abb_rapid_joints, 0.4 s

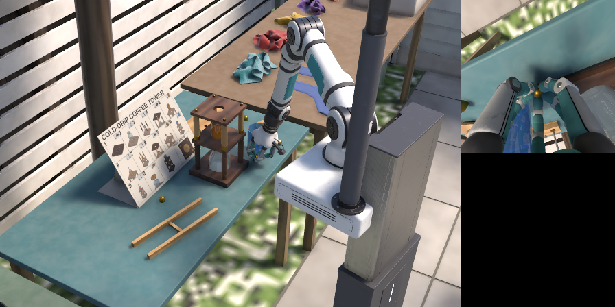R joints 30 62 99 64 15 -116, 568 -219 34, 29 11 -95, 86 40 31, 14, tips 0 -15 145, 14 -4 145, 9 12 145, -9 12 146, -15 -5 145. Torso joints 846. Base. Camera -607 1284 1438, 53 -61 -59, -75 -66 0
MoveAbsJ [29.6,62.0,99.2,64.2,15.4,-115.9], vmax, fine, tool0;
g_MoveTo 13.6;
Set_thumb [0.0,-14.6,145.0];
Set_index [14.4,-4.4,145.3];
Set_middle [8.8,11.8,144.9];
Set_ring [-8.8,12.3,145.6];
Set_little [-14.6,-4.9,145.4];
Set_torso [845.7];
Set_base [0.0,0.0,0.0];

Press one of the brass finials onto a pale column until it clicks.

MoveAbsJ [30.6,51.9,107.3,57.9,16.7,-110.3], vmax, fine, tool0;
g_MoveTo 0.0;
Set_thumb [0.0,4.5,132.8];
Set_index [-12.3,4.2,124.5];
Set_middle [-7.0,-9.5,125.7];
Set_ring [7.4,-11.4,125.3];
Set_little [12.2,3.9,124.6];
